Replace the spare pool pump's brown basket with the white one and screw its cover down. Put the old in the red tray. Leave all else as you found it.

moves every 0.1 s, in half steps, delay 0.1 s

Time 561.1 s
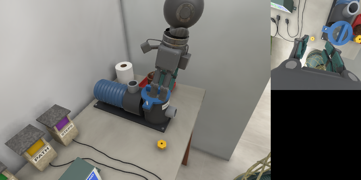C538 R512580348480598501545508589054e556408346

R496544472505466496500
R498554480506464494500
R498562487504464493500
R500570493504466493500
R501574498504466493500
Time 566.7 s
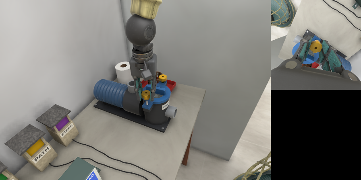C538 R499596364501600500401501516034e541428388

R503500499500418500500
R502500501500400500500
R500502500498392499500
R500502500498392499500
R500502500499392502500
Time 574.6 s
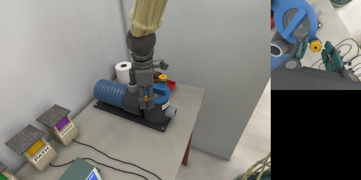C538 R499602363500600499503499400051e538440316

R502498501500404500500
R500498500500392500500
R500500500498390499500
R500500500498390499500
R501500498500392500500
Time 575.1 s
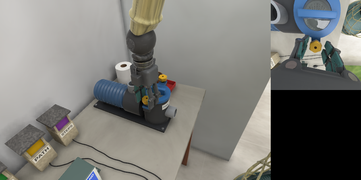C538 R499602363501600499579499439051e536434333

R501498498500392500500
R501498498500390500500
R500498500498390499500
R501500503498392499500
R500500500498392499500
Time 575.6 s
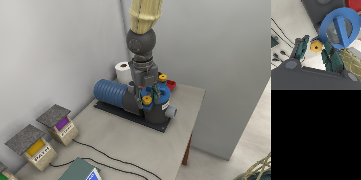C538 R499601363501600500592499538051e536430350

R501500498500392500500
R501498498499392502500
R503498499500390500500
R502498501498390499500
R500500500498392499500
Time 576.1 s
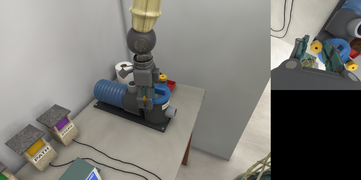C538 R499601363500600500514500599051e536429363

R500500500500392500500
R500500500500392500500
R501498498500392500500
R500498500500390500500
R502500501498390499500
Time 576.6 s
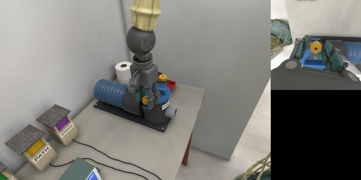C538 R499601363501600500422501562051e536430376

R500500500498392499500
R500500500500392500500
R500498500500392500500
R501498498498392499500
R500498500497392501500
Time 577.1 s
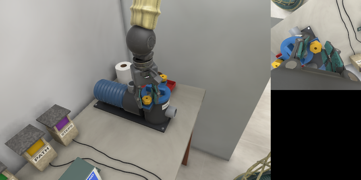C538 R499601363501600500407501463051e538434394

R500500500497390501500
R500500500500392500500
R501500498500408500500e509532557
R502498497500430500500
R501500498500460500500
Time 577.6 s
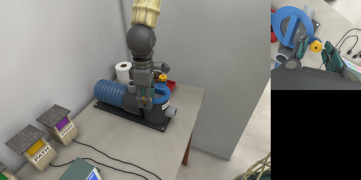C538 R499601363501600500480500402051e541443414

hold
hold
R501498498500500500460
R501498498500500500460
R502498501500500500460
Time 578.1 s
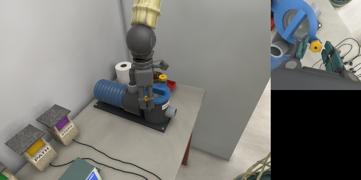C538 R499601363501600500498500400049e541444417

R501500498500500500490
R501500498500502500490
R501500498500520500490
R501500498500546500500
R501500498500574500500e493480465
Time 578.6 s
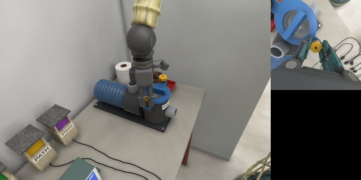C538 R499601364501600500487500401033e541443414

R501500498500596500500
R501500498500606500500
R502500497502610501500
R502500497502610501500
R502500497502610501500
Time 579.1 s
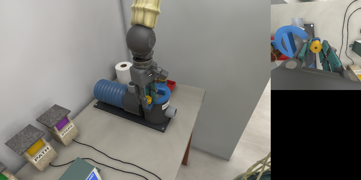C538 R499601364501600499412500452033e538434397

R502500497502610501500
R502500497502610501500
R502500497503608499500
R500500496503608499500
R500500496503610499500
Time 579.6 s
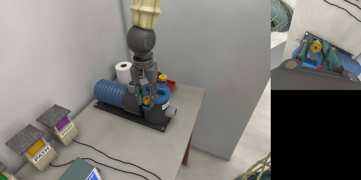C538 R499601364501600499409501542033e537431381

R500500496503610499500
R500500496503610499500
R500500496503610499500
R500500496503610499500
R500500496501608498500
